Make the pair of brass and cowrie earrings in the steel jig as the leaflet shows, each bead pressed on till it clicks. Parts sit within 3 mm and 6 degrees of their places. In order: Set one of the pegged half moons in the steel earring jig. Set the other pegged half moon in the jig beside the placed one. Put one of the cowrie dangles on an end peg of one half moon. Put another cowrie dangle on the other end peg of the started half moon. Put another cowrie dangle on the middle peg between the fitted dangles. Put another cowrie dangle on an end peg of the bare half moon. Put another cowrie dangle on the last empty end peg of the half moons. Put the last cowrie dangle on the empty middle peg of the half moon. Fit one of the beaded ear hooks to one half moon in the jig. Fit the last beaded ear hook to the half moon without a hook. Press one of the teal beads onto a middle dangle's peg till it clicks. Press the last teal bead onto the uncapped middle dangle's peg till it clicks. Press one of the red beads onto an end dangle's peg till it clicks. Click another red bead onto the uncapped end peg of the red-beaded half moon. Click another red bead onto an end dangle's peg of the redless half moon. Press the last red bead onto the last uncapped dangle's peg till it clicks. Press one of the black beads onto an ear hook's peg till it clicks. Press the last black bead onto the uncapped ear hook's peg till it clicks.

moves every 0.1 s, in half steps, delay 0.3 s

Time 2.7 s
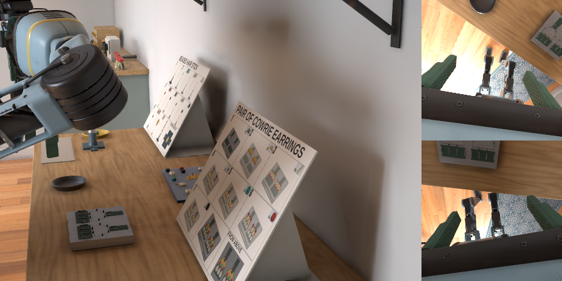C514 R423577535500600499557500418110e460535470 L394556609500600500557500418110e332523650

hold
R500498496
R498496488
R496490472
R494482457
R494478448
R493478447
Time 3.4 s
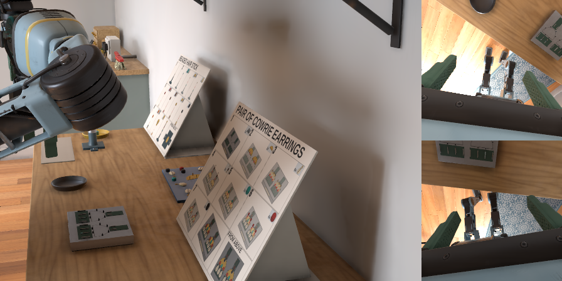C514 R422577533500600499557500418110e460535469 L394556609500600500557500418110e332523650

R494482457
R496488472
R498494485
hold
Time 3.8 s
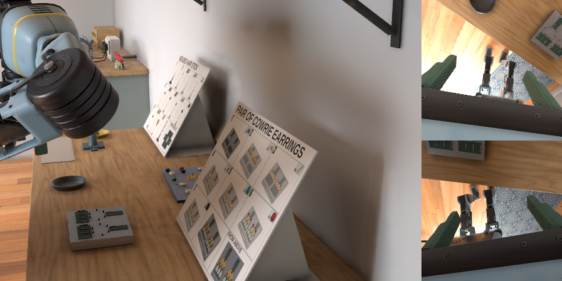C514 R421572522500600500557500418110e458535459 L394556609500600500557500418110e332523650

hold
hold
B500501497
B501504489
B502509479
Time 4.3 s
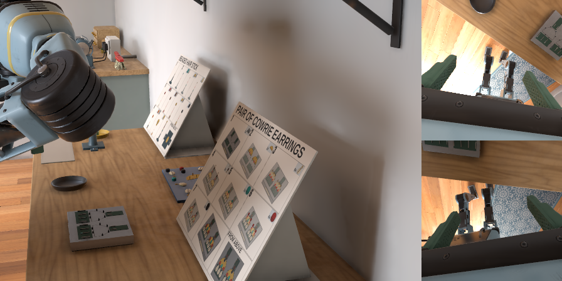C514 R421571520500600500557500418110e457536456 L394556609500600500557500418110e332523650

B503513468
B504517458
B504521449
B505524441
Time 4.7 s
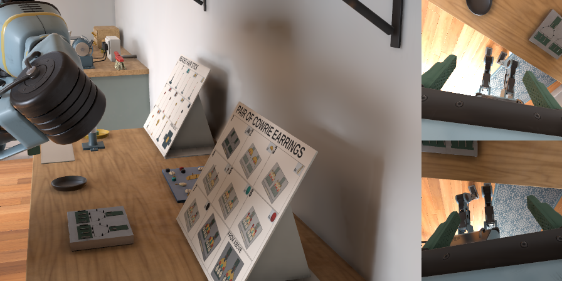C514 R420571518500600500553500415110e454536453 L397556608500600500553500416110e335523652

R498500501 B506526434
B507528430
B508530426
B508530423
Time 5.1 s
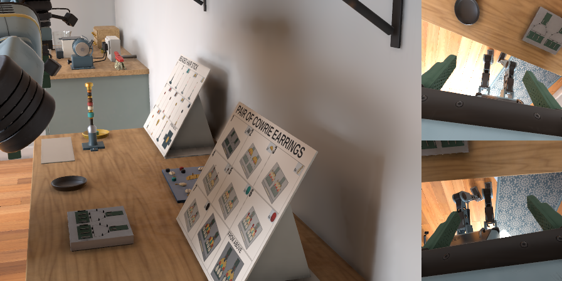C514 R414571513500600500538500408110e440536444 L407556605500600500539500408110e352523658

B508530422
B508530423
B508530426
B507528430
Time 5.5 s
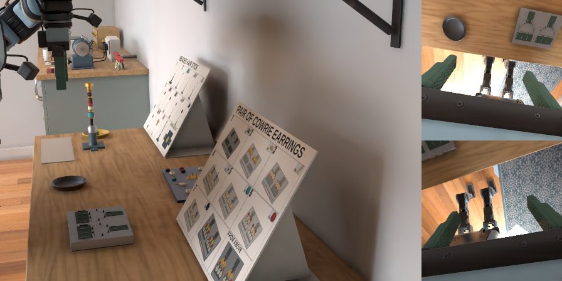C514 R407571507500600500516500401110e416536434 L421556599499600500517500401110e379523663

B506526435
B506523441
B505520449
B504517458
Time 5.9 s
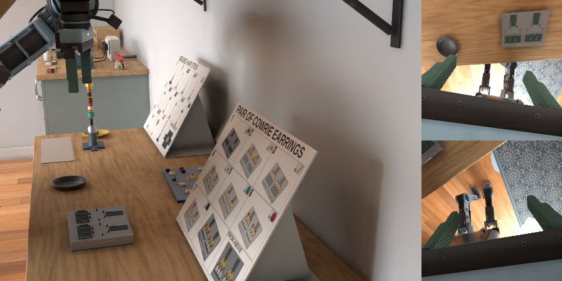C514 R398571504500600500493500400110e390536431 L433556590499600500494500400110e406523661

B503513468
B502509478
B500505488
hold
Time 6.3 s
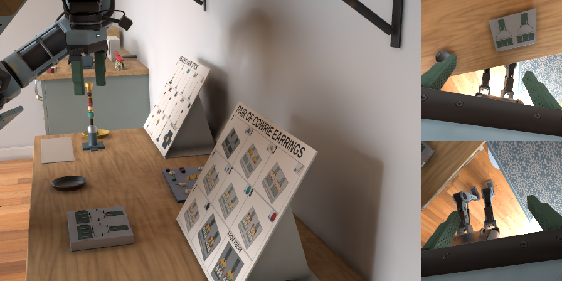C514 R392571502500600500479500402110e372536431 L439556582500600500479500402110e425523656

hold
hold
hold
hold
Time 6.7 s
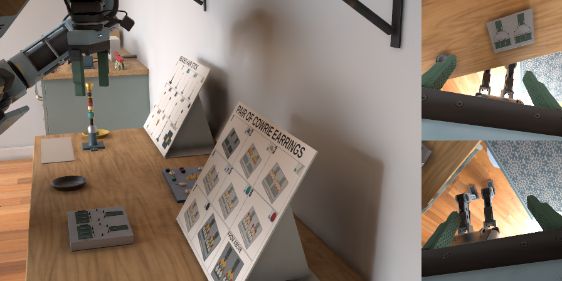C514 R390571502500600500475500403110e367536432 L440556581500600500476500403110e430523655

hold
hold
L508508509500490500460
L516518521500478500460
L532532540500458500460
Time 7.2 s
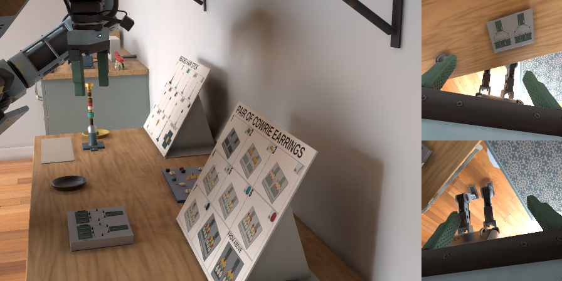C514 R390571502500600500476500403110e367536432 L440556581500600500476500403110e430523655

L547546558500440500463
L559562572500424500500e484534562
L566574580500414500500e481538564
L566584584500412500500e482544558
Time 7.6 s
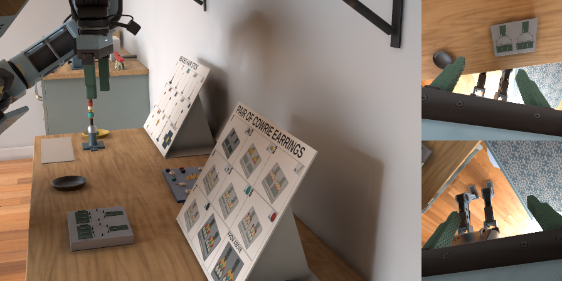C514 R390571502500600500476500403110e367536432 L444560585500600500494500400077e429525659

L566592584500412500500e484550553
L567596582500412500500e486550545
L568600583500410500500e488548536
L570598582502410499500e491542528
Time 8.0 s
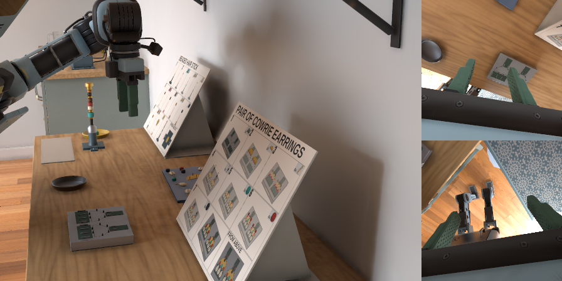C514 R390571502500600500476500403110e367536432 L458576603499600500554500416055e426534673

L570594582502410499500e492540523
L570586582502410499500e495536516
L568576583502412499500e503528505
L560564574499424498500e507524501
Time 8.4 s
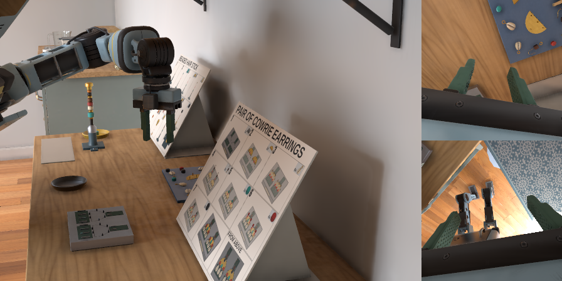C514 R390571502500600500476500403110e367536432 L473598621499600500595501470055e423545681

L549552557499438498500e510516494
L536534539502456499500e509512492
L522520522502474499500e508508493
L510506510499488498500e502502499
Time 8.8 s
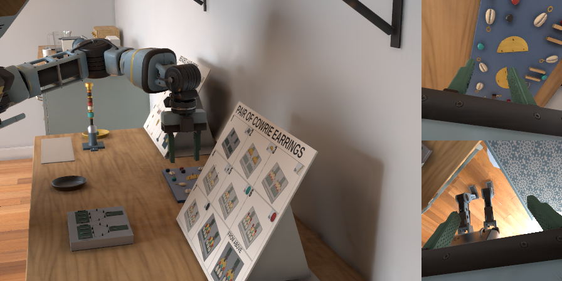C514 R390571502500600500476500403110e367535432 L487616640499600500594501533055e423552683

hold
hold
hold
hold
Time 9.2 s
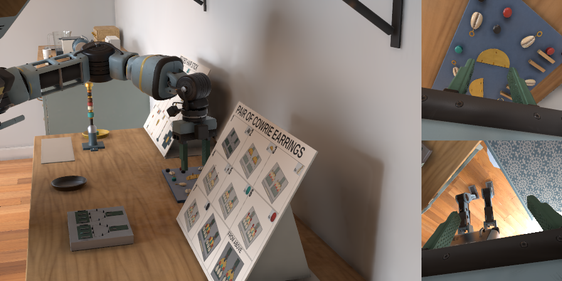C514 R390571502500600500476500403110e367536432 L493621646499600500584501555055e425554682

hold
L503512498
L506524499
L504524500502500499500
L502516499
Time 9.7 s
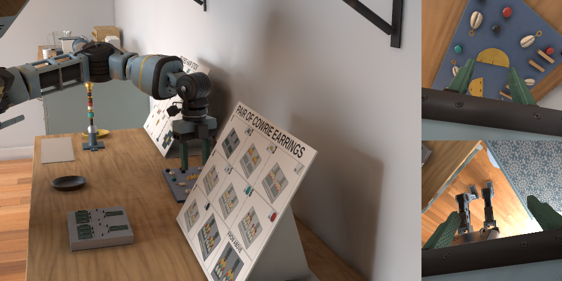C514 R390571502500600500476500403110e367536432 L493621646500600500584500555055e425554682

L500512500
L500512500
L500508500
L500504500
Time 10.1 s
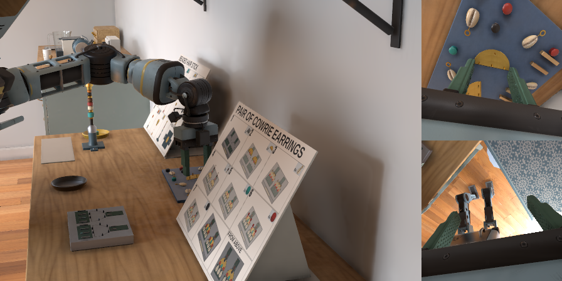C514 R390571502499600500476500403110e367536432 L494626646500600501584499555055e426555681

hold
L500500500500500500488
hold
hold
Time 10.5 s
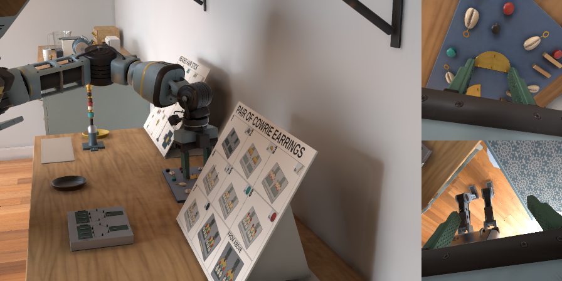C514 R390571502500600500476500403110e367536432 L494627646500600501584500555055e426556681

hold
hold
L500500500500500500496
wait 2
L500492500
L499482498
L491466489500508500500
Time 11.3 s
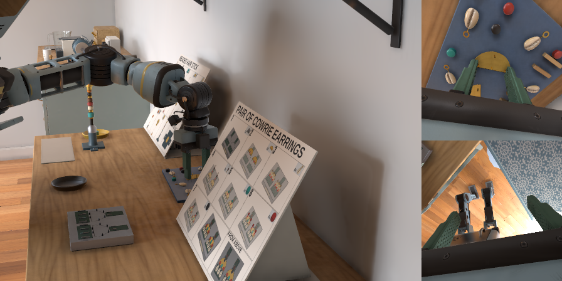C514 R390571502500600500476500403110e367536432 L493627646500600501584500555045e426556681

L482454476500518500500
L465458455500532500500
L451470434498546501500
L439482417500560500500e499488498
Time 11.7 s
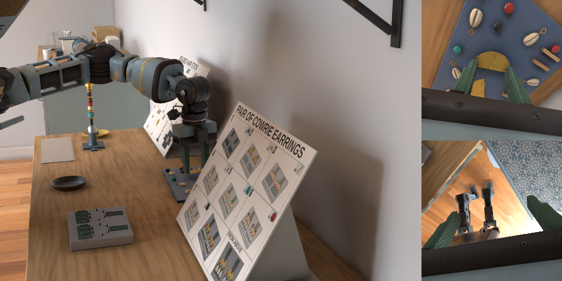C514 R390571502499600500476500403110e367536432 L492622644500600501586499551045e425555681

L429494407500568500500e506484490
L427500404498570501500
L427500404499570503500
L426500402501570502500
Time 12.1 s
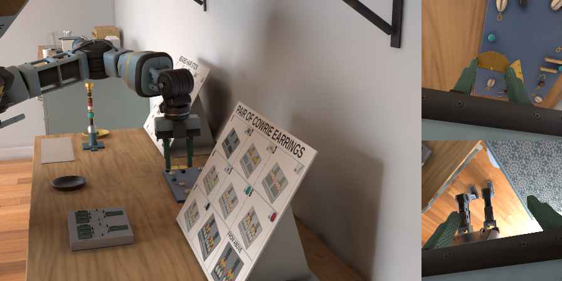C514 R390571502500600500476500403110e367536432 L481616628501600501599499514045e424552682

L426500402500570500500e529484458
L429500403498570501500e534484446
L428500401499572503500e538486437
L427504404500570500500e537484428
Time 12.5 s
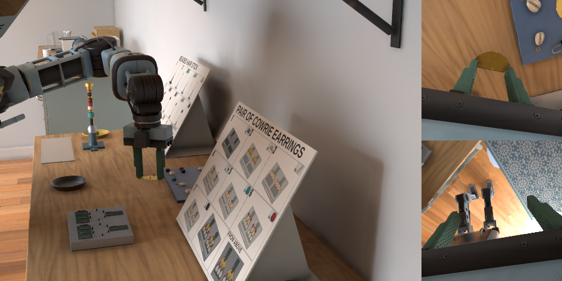C514 R390571502499600500476500403110e367536432 L464616607500600501592500461045e428549676

L428508405500568500500
L438510415500560500500
L449510430498550501500
L464510454498534501500
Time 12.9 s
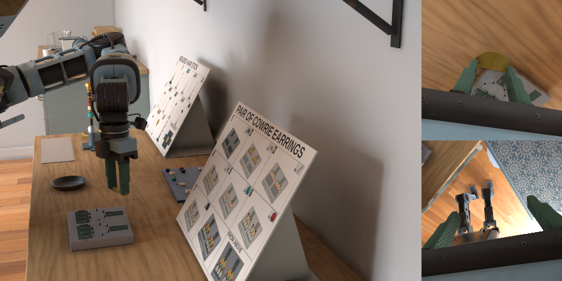C514 R390571502499600500476500403110e367536432 L448617585501600501559500419045e436546662

L480506472500520500500
L491504489500508500500
L498500497
hold
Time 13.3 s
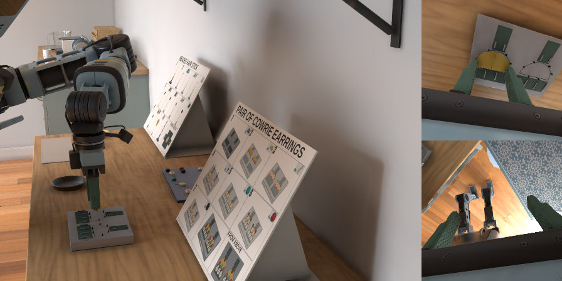C514 R390571502499600500476500403110e367536432 L438619571500600500528500404045e442546648

L500500500500500500500
L503502501
L503510501
L503518501e502504499
L500518500e502502499
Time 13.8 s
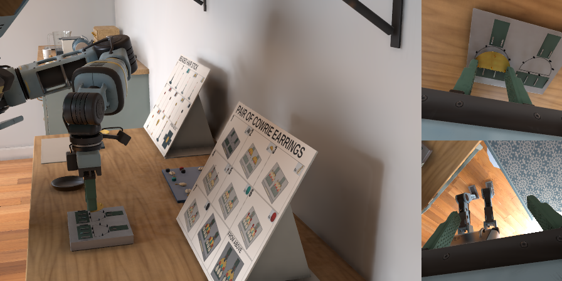C514 R390571502500600500476500403110e367536432 L437619570500600500526500404045e443546646

L500512500
L500508500
L500508500
L500508500
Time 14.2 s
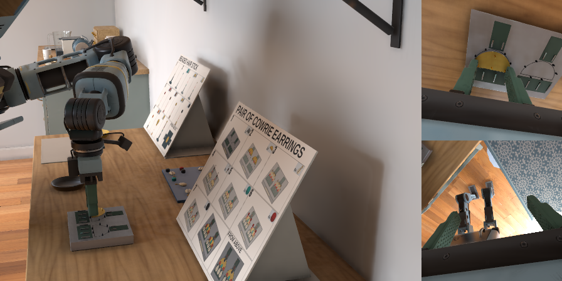C514 R390571502500600500475500403110e367536432 L437623571500600500526500404045e443547645

L500506500500500500510
L500502500500500500504
hold
hold
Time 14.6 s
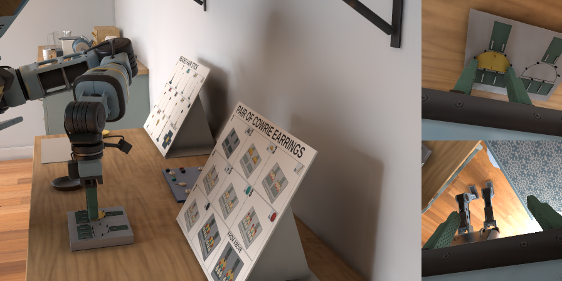C514 R390571502500600500476500403110e367536432 L437624571500600500526500404045e443548645

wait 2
L500494500
L501486502
L509476508500498500500
L520472519500496500505
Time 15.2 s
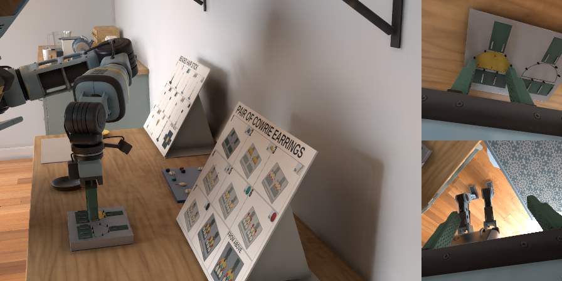C514 R390571502500600500476500403110e367536432 L437624571500600500526500404049e444548645

L538476534500492500500
L556484551500488500500
L572492565500484500500e478502558
L578498573500482500500e476508559
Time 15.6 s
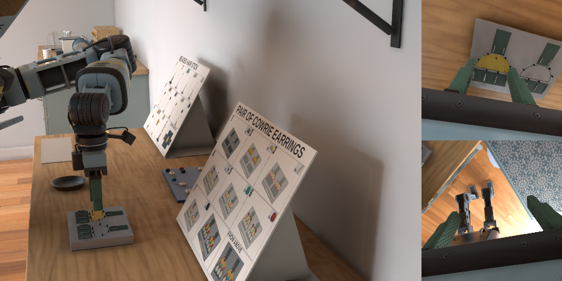C514 R390571502500600500476500403110e367536432 L441619573500600500529500404054e442546648

L582500575500482500500e476510555
L583502577500482500500
L582498575502482499500
L582500575502482499500
